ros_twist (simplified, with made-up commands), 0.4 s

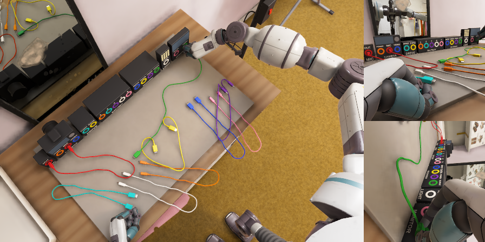R 848 -428 65, 76 -2 -65, 7 100 5, 1, tips 23 44 153, 24 74 155, 9 56 79. L 484 238 -6, 14 -57 -81, -94 18 -28, 0, tips 48 -79 126, 30 -53 80, 8 -50 80. Base. Camera 374 84 1095, 22 -22 -95, -70 -71 0

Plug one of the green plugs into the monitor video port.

right_twist: {linear: {x: -0.016, y: 0.005, z: 0.003}, angular: {x: 0.00, y: 0.00, z: 0.00}}
right_gripper: {position: 0.003}
right_thumb: {thumb_x: -0.007, thumb_y: -0.086, thumb_z: 0.036}
right_index: {index_x: -0.014, index_y: 0.089, index_z: 0.041}
right_middle: {middle_x: 0.000, middle_y: 0.000, middle_z: 0.000}
left_twist: {linear: {x: 0.000, y: 0.000, z: 0.000}, angular: {x: 0.00, y: 0.00, z: 0.00}}
left_gripper: {position: 0.000}
left_thumb: {thumb_x: 0.000, thumb_y: 0.000, thumb_z: 0.000}
left_index: {index_x: 0.000, index_y: 0.000, index_z: 0.000}
left_middle: {middle_x: 0.000, middle_y: 0.000, middle_z: 0.000}
cmd_vel: {linear: {x: 0.000, y: 0.000}, angular: {z: 0.000}}
